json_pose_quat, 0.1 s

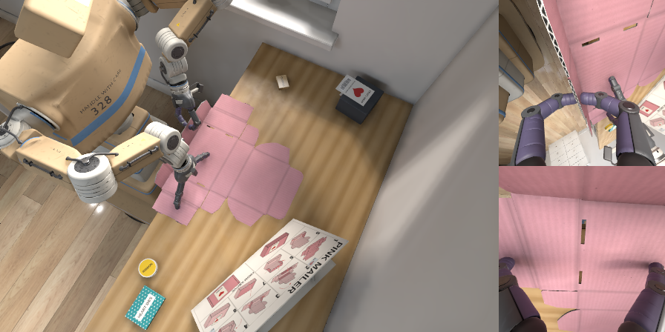R 421 -105 -4, 11 0 -99, -1 100 0, 126, tips 0 -101 126, 0 104 127. L 331 44 41, 34 -40 -85, 90 -14 42, 0, tips 0 5 129, 0 -11 130. Base. Camera 755 -367 1152, -15 32 -93, 89 45 1
{"right": {"position": [0.421, -0.105, -0.004], "rotation": [0.055, -0.007, 0.998, 0.002], "gripper": 0.126, "thumb": [0.000, -0.101, 0.126], "index": [0.000, 0.104, 0.127]}, "left": {"position": [0.331, 0.044, 0.041], "rotation": [0.271, 0.753, 0.599, 0.010], "gripper": 0.000, "thumb": [0.000, 0.005, 0.129], "index": [0.000, -0.011, 0.130]}, "base": [0.000, 0.000, 0.000]}

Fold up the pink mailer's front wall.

{"right": {"position": [0.416, -0.124, -0.011], "rotation": [0.051, -0.011, 0.999, -0.002], "thumb": [0.000, -0.100, 0.127], "index": [0.000, 0.097, 0.132]}, "left": {"position": [0.329, 0.025, 0.041], "rotation": [0.272, 0.754, 0.598, 0.010], "thumb": [0.000, -0.003, 0.124], "index": [0.000, 0.002, 0.122]}}
